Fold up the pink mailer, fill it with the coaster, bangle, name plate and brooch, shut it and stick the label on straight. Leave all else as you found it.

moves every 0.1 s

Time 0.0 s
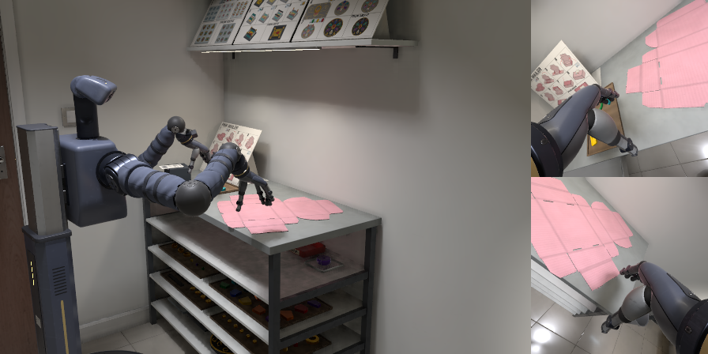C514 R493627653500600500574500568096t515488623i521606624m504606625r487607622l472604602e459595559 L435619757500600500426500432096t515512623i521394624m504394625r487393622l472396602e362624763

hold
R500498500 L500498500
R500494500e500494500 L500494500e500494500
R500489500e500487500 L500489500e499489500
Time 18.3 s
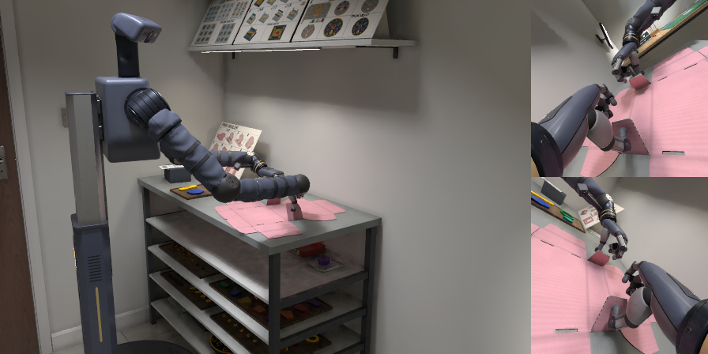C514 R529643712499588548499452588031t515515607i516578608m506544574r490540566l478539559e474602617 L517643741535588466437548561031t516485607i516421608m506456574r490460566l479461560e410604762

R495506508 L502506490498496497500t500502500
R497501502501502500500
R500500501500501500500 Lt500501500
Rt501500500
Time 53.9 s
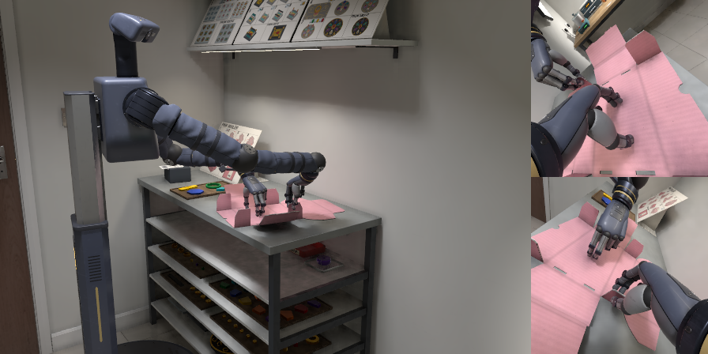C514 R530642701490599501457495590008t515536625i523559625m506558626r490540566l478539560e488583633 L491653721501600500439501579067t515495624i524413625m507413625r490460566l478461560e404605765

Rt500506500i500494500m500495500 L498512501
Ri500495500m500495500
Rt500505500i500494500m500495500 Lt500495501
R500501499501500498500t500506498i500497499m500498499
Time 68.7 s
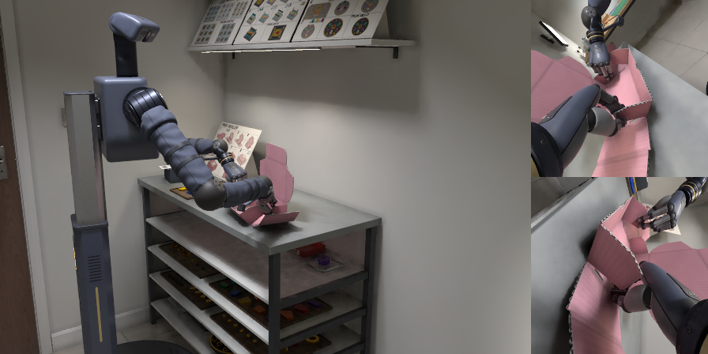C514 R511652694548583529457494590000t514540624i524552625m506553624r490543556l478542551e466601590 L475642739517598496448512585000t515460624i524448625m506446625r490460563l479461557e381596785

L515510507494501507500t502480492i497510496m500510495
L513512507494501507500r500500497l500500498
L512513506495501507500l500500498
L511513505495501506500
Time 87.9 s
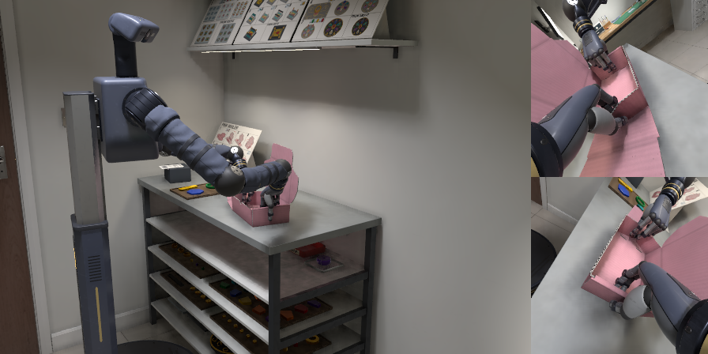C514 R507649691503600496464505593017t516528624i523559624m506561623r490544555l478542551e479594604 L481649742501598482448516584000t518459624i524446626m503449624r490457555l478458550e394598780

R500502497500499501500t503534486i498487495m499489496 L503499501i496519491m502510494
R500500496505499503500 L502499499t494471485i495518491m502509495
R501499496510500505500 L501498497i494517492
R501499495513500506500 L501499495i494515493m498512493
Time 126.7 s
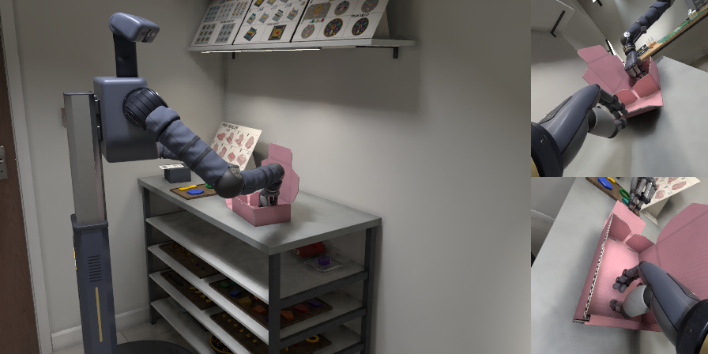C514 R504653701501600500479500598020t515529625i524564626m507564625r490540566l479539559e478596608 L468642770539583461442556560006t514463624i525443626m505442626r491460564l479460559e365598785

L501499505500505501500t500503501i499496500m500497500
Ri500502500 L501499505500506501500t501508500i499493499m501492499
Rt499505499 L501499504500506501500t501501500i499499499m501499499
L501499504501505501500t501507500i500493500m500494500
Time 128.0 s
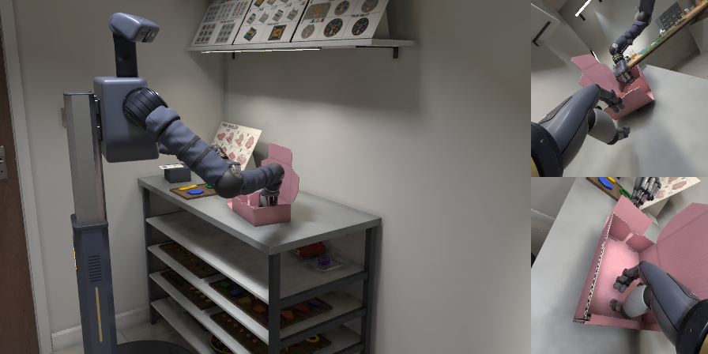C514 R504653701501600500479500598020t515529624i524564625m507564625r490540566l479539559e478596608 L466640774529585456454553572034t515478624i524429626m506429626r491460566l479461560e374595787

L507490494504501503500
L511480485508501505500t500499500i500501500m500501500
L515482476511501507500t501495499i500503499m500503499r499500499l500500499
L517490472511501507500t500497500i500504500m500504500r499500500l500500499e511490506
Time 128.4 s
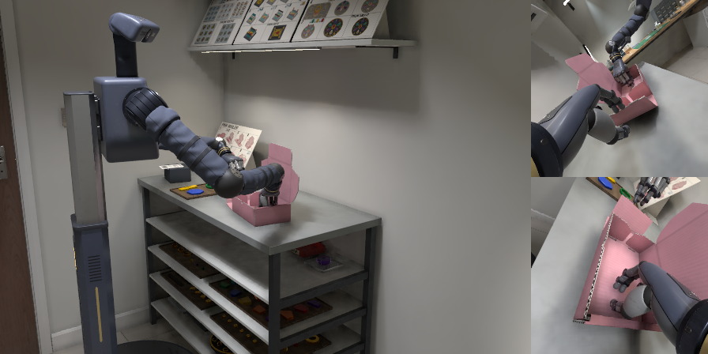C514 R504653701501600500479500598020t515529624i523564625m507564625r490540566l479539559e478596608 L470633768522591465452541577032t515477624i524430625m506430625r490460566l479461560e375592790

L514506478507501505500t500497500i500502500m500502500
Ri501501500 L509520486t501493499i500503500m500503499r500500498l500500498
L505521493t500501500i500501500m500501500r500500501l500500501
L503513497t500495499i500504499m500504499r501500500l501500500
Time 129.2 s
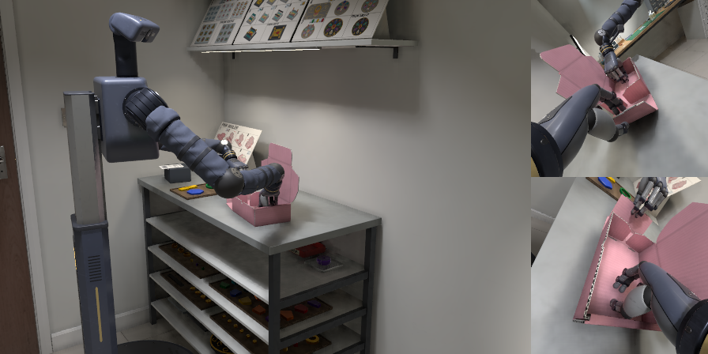C514 R504653701501600500480500598020t515529624i524565625m507564625r490540566l479539559e478596608 L474640760518594471451535580022t515471624i524434625m506434625r490460566l479461559e380593788

Ri500500501 Lt500497500i500505500m500505500
Rt497504500 Lm500505500
Lt500496500i500505500m500505500
Lt500497500i500505500m500505500
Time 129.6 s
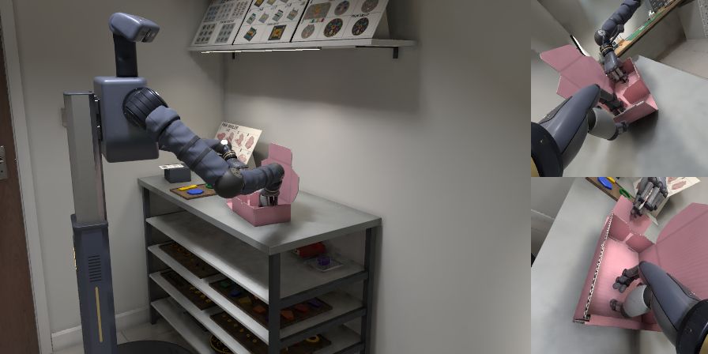C514 R504653701501600500480500598020t515529625i524564626m507564625r490540566l479539559e478596608 L474640760518594470451535580011t515467624i524441625m506441625r490460566l479461559e380593788

Ri500501500 Lt500497500i500505500m500505500
Lt500497500i500505500m500505500
Rt497504499 Lt499497500i500505500m500505500
Lt499497501i500505500m500505500
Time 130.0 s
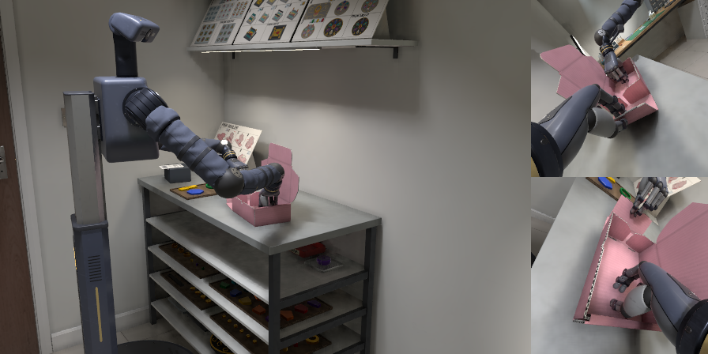C514 R504653701501600500480500598019t515530625i524564625m507564625r490540566l479539559e478596608 L474640760518594470451535580002t515464624i524447626m506446626r490460566l479461559e380593788

Lt500496500
Lt500497499m500502498
Lt501491496i499504498m500505497r500500498l500500499
Lt502485494i498507496m499508495r500500497l500500497
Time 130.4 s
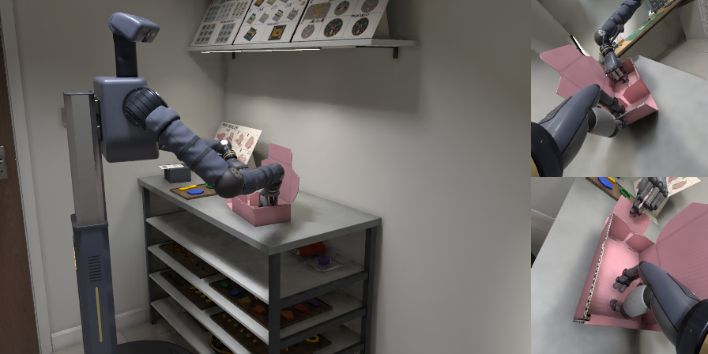C514 R504653701501600500480500598020t515530624i524564625m507564625r490540566l479539559e478596608 L474640760518594470451535580000t515462624i524449625m506447625r490460565l479461559e380593788

Lt502484494
Rt497503499 L502501500501500500500t502484494i498508497m499509496r500500497l501500497
L503496498504500502500r500500497l501499498
L505491494507500505500r500500497l501499498
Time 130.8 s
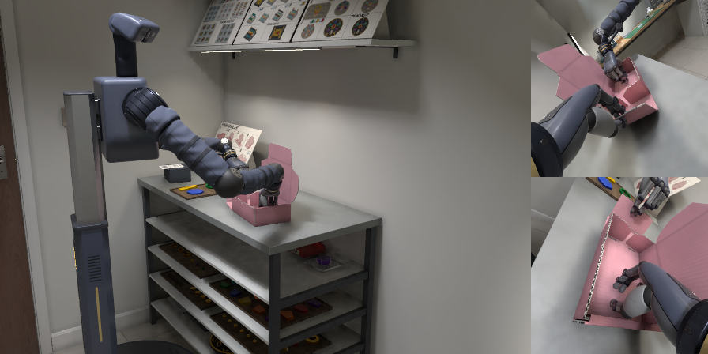C514 R504653701501600500479500598020t515529624i524564625m507564625r490540566l479539559e478596608 L474638759516595474451530581000t515462624i524449625m506448625r490460562l479460555e380593789

L507487490509500506500r500500497l500500498
L508485488511500507500
Rt497504499 L510484485512500508500r500500497l500500498
Ri500502500 L511484483513500508500
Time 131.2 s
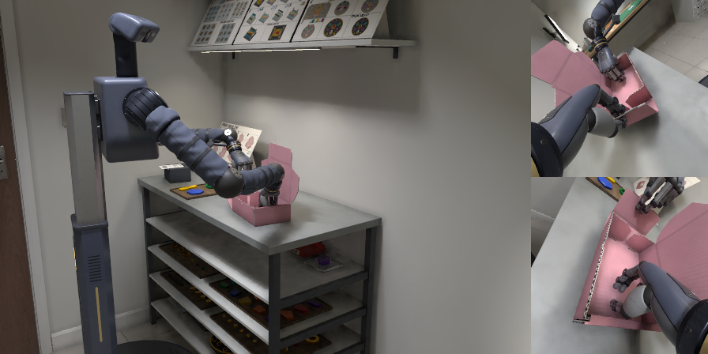C514 R504653701501600500479500598020t515529624i524564625m507564625r490540566l479539559e478596608 L477632754505599491448510585000t515462624i524450625m506448626r491460558l479460553e386588791

L512486481513500508500
L512487480513499508500r499499499l500499499
Ri500501501 L512489479512499507500
Rt499504500m500499500 L512492480512500507500
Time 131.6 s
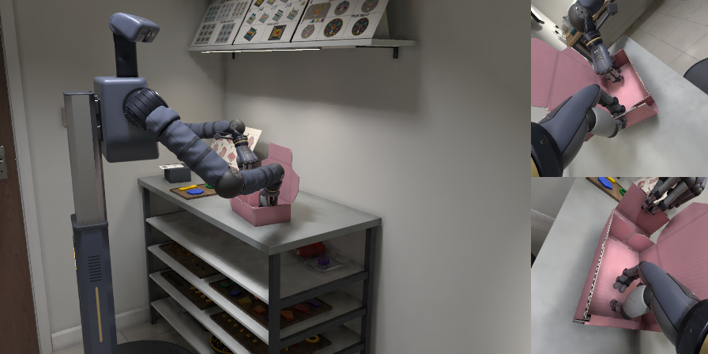C514 R504653701500600500479500598020t515529624i524564625m507564625r490540566l479539559e478596608 L481627745494599511448487584000t515462624i524450625m506448626r490459557l479459552e399584789

Rt500507499i500498500m499497499r500500498l500500498 L511495482510500506500r500499499l500499499
Rt501509498i500497499m499496499r500500497 L509496487507500504500
Rt500508498m500498499l501500497 L500501504500500500500
R499512499t500506499i500498500m500501500r500500497 L492506520492500496500r500498499e474502514
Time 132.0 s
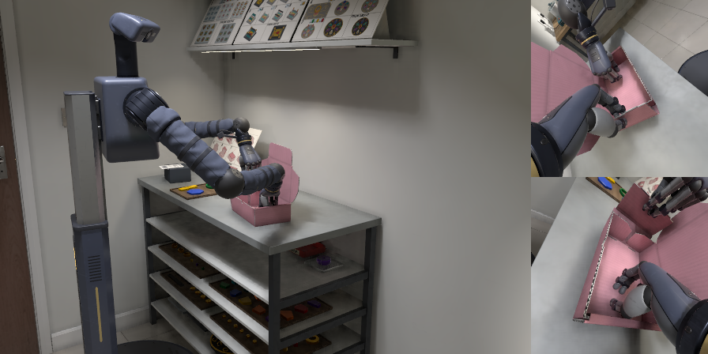C514 R504653701501600500479500598016t516530624i524562624m506561624r490540563l479539557e478596608 L482626744491598516448481584000t515462624i524450625m506448626r490459556l478458551e406582786

Rt499503499i500501500r500500497l500500498 L488510527488500493500e465504516
Rt499502500m500502501r500501498l500501498 L489513526488500493500t502488496i498505498m500506497r500499500
Rl500501499 L493512519491500495500t501496499i499502499m500502499r500501500
Rt500504499r500501501 L497508511495500498500t500501500i500499500m500499500
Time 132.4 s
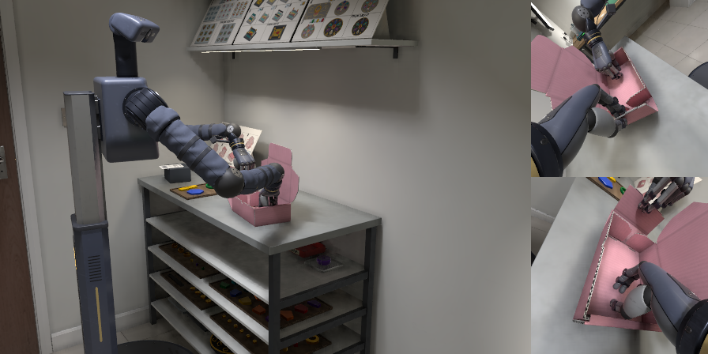C514 R504653701501600499479501598018t515529624i524563624m506563625r490541561l479540555e478596608 L478631752500600501447499585000t515463624i524449625m506448626r490458556l478458551e392585791

Rt500506499i500499500m500499499r500501500 L500497505498500499500t500502500i500498500m500498500r500501500
Rr500501499l500500499 L501486502t500499500i501500500m499500500
Rt500507499r500501498 L501481502t500500499i500499500m500499500
Rt500508499m500499500r500501498l500501498 L500483503498500500500t500503500i500496500m500497500
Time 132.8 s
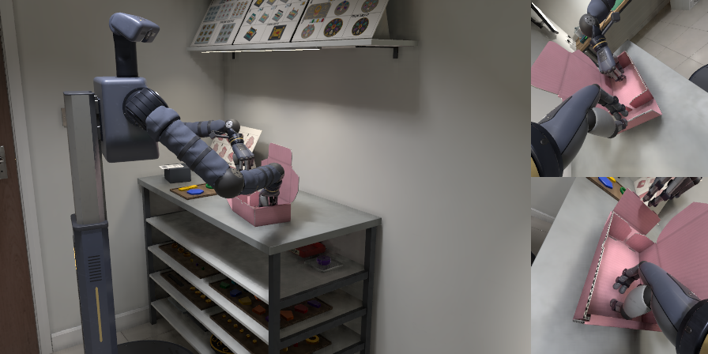C514 R504653701501600500479501598018t515530624i524563625m506562624r490542560l479540554e478596608 L477624753501600500448501585002t515463624i524448625m506446626r490458556l478458551e391583792

Rr499501498 L497488510495499498500t500512500i501485500m500486499r500502503l500502504
Rt500507499 L493494519491498495500t500503501i500493500m500494500r500501506l500501503
Rt499499500i500502501m500503501r500499504l500499503 L490502525488497493500t500505500i499492500m500493500l501502506
Rl500499504 L489509527486496492500t500498500i499500500m500501500r500500503
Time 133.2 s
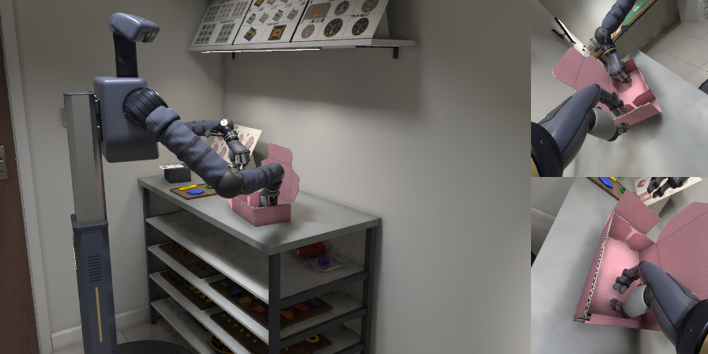C514 R504653701501600499479501598017t515530624i524562625m506562624r490542561l478540555e478596608 L474622761510598486445518582019t515470624i524437625m506437626r490460562l479460556e382583795

R499511500t499498501 L491515522486497491500r500500502l500500503
Ri500504501r500500502 L494519515487498491500t500496500i500504500m500504500r500500504l500500503
Rr500500502l500500502 L496522510487497492500t501495499i499502499m500502499l500500502
Ri500504501 L497523507487497492500t500497500i500503500m500503500
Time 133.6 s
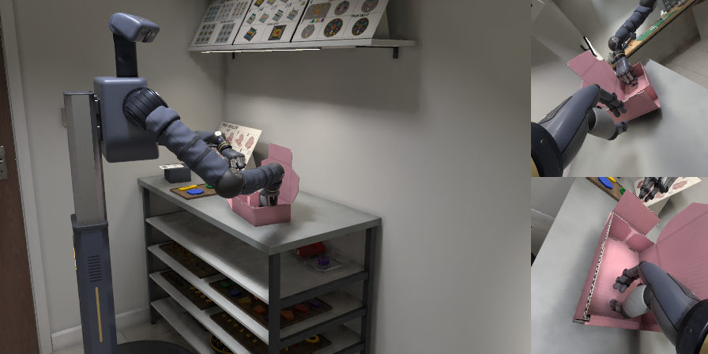C514 R504653701501600500479500598020t515529624i523563625m506564625r490541564l478540558e478596608 L470630766525591467446541573012t515466624i523440625m506440625r490460566l479461559e372589792

Ri501503501r500500502 L498524505487498491500t500496500i500503500m500504500
Rr500499501 L499525503488498491500t500498500i500501500m500502500
Rr500499501l501499501 L501527499489498492500t500499500i500503500m500503500e501519484
Rt499500500r500499501 L504527495491499493500t500497500i500504500m500505500
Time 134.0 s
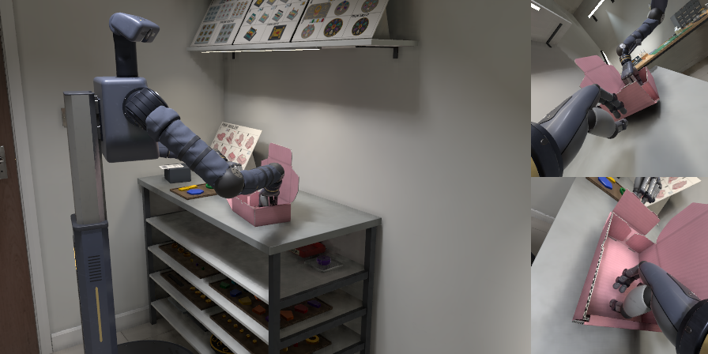C514 R504653702501600500479500598020t516529625i524564625m506564625r490541566l479539559e478596608 L470640766538579452451561563007t515464624i524442625m506443625r490460566l479461559e370598785

L504523494493499495500
Ri500503500 L503516496495499497500t500496500i500505500m500505500
L502508499497500498500t500496500i500505500
Rt498501500 L502504500m500502500
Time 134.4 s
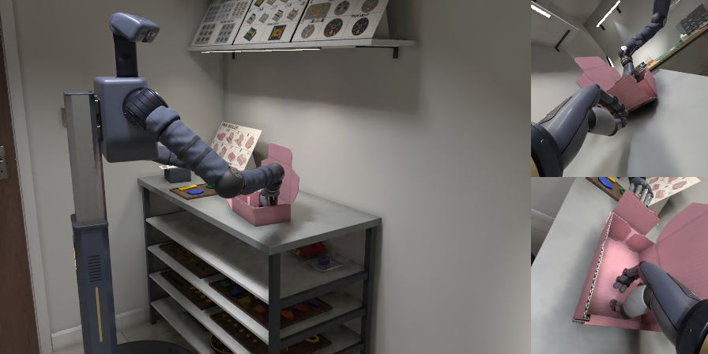C514 R504653701501600500479500598021t515529624i524565625m506564625r490540566l479539559e478596608 L471645764542574447454567558000t515460624i524448626m506449625r490460566l479461559e373603780

Ri500503501 Lt500496500
Lt500495498i499503499m500504498
Ri501502501 L502501499t501487495i498507497m500507496r500500497l500500498
L504505495t502485494i498509497m500508496l501500497
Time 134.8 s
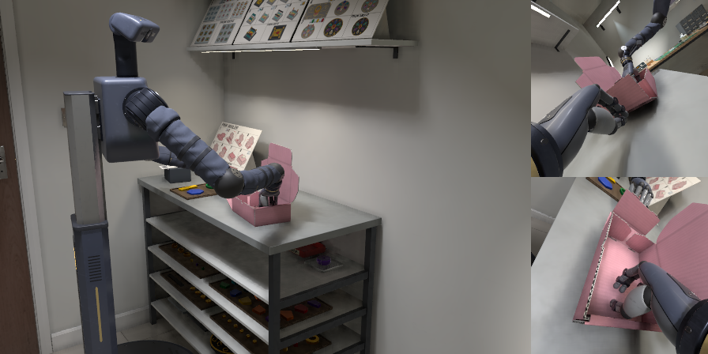C514 R504653701501600500479500598021t515529624i524565625m506564625r490540566l479539559e478596608 L471646763542574448454567558000t515457624i524450625m506450625r490460564l479461558e374603780

L505509490t501494498i499504499m500503499r500500497
L507510487t500498500i499502500m500501500r500500497l501499498
L508508486r500500497l500500498
L508504488499499500500t500497499i499502499r500499498l500500498
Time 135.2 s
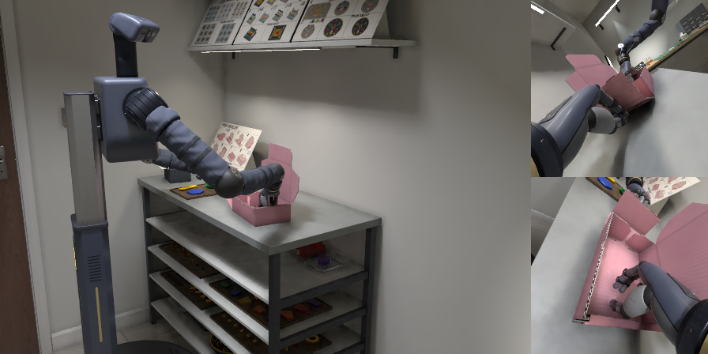C514 R504653701501600500480500598021t516529624i524565625m506564625r490540566l479539559e478596608 L474649757542574447454567558000t515459624i523450626m507450625r490460561l479460555e375605777

Ri500502501 L507499489498500499500t500497499i500501499l500500499
L506495490498501498500r499499501l500500501
Rt497502501 L507493490497502498500i501497501
L507493489496502498500t500498499m500498500r500500502l500500502
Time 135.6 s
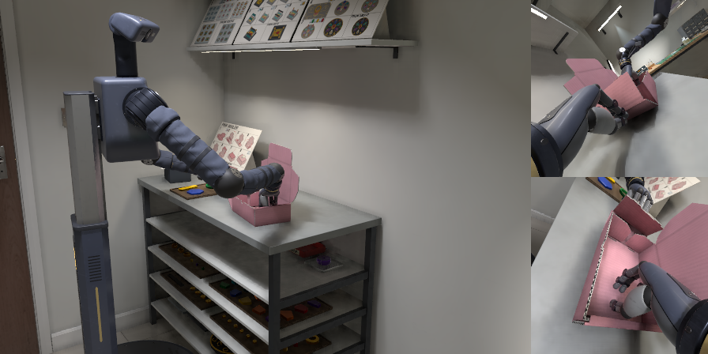C514 R504653702501600500479500598021t515529625i524564626m506564625r490540566l479539559e478596608 L476646753544570444457571556000t515460625i524451625m507451625r490459561l479460556e376607775

L508493488496502498500t500500499i501494501m500495500r500501503l500501502
L508492488496503497500t500507500i500492500m500489501r500501503l500501503
Rt498502499 L508492489495503496500t500503500i499500498m500494501r500501503
Ri501501500 L507492491495502497500t500508500i500492498m500487501r500500502e507501497
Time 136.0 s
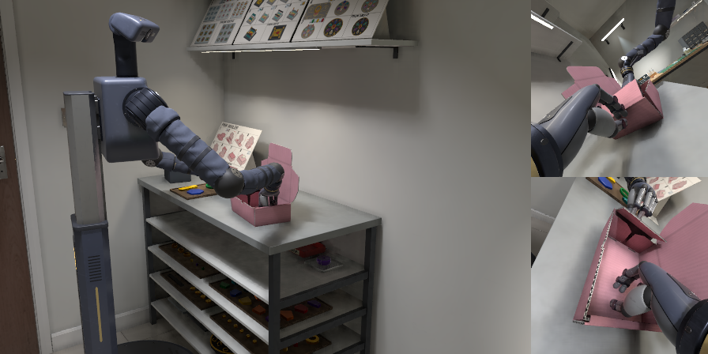C514 R504653701501600500479500598020t515529625i524565626m506564625r490540566l479539559e478596608 L478642748545565438462576553002t515463624i523448625m506445624r490460565l478461559e379608773

L507492492496502498500t500503500i501491500m500492501l501500501e506500499
Ri501501500 L507493492496502498500t500508500i501487501m500485501e507501497
L507494491496503498500t500504500i501489502m500493501
Ri500501500 L507495491497504498500t500508500i500487501m500494500
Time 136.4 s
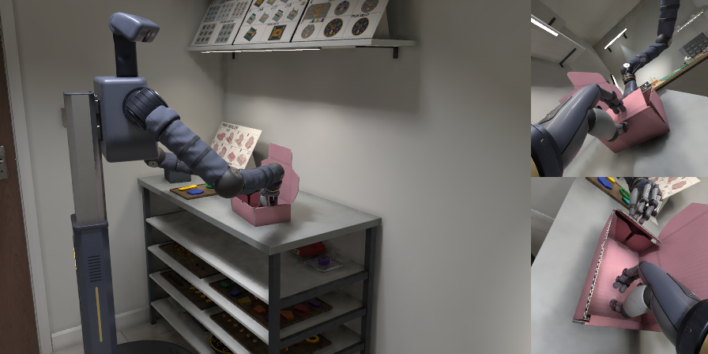C514 R504653701501600500480500598021t515529625i524565626m506564625r490540566l479539559e478596608 L481638744544559432468581549023t515471624i524435625m506431625r490460566l479461559e382608772

Ri500499500 L507496492498504499500t500504500i500492500m500499500
L506497492499503500500t500508500i500494500m500497500
L506499492501502501500i500499500
Rt498503499 L506499492504502502500t501509500i500497500m500495500
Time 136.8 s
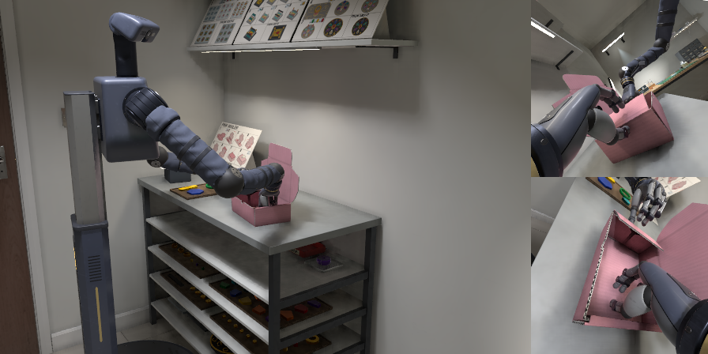C514 R504653702501600500480500598021t515529625i524565626m506564625r490540566l479539559e478596608 L483636740541559431470581551036t514479624i524428625m506428625r490460566l479461559e386608771

L506499493506502503500t501507500
Ri500499500 L505499494508502505500t501508500i500496500m500495500
L505500495511502507500m500497500
L506499500512501507500t501502500
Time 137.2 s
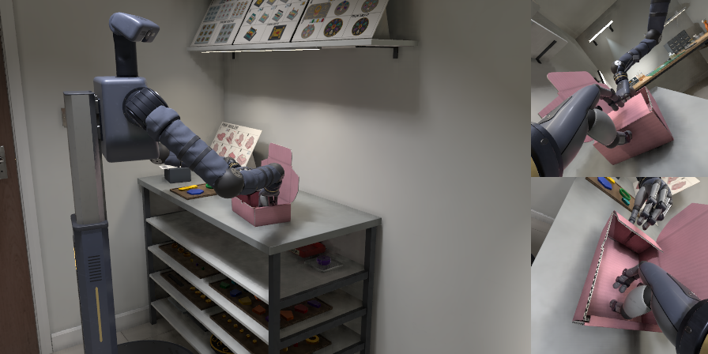C514 R504653702501600500480500598021t515528624i524565625m506564625r490540566l479539559e478596608 L484636738534572439466570563050t515489624i524424625m506423625r490460566l479461559e387606774

L507498504513500507500t500499500i499500500m500501500
Rt498505500i499499500 L506500501512500506500t500489500i499504500m500504499l500500499
L505503497510500505500r500500498l500499498e505489510
Rt498505499 L505504495508500505500t500489499m500503499
